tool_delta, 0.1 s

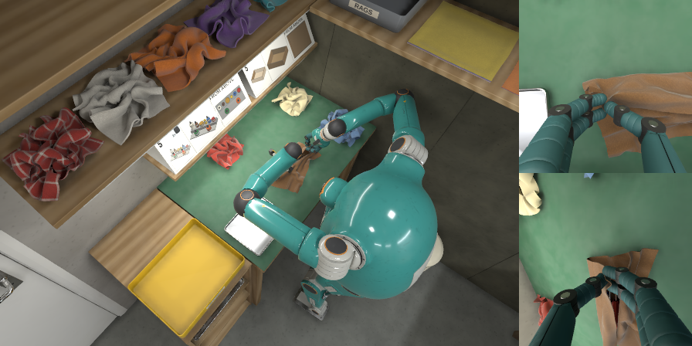R 243 1364 956, -35 90 26, 65 43 -63, 0, tips 0 -4 146, 12 4 147, -12 7 147. L 97 1368 805, -19 97 15, 70 3 72, 0, tips 0 7 142, 12 -6 145, -12 -5 144. Base. Camera 1422, 1 86 51, 100 -1 0

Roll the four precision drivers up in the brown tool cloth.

R501505503502500501500t500516492i500489495m500487494 L497501503501501501500t500493497i500506498m500507497 B500500500
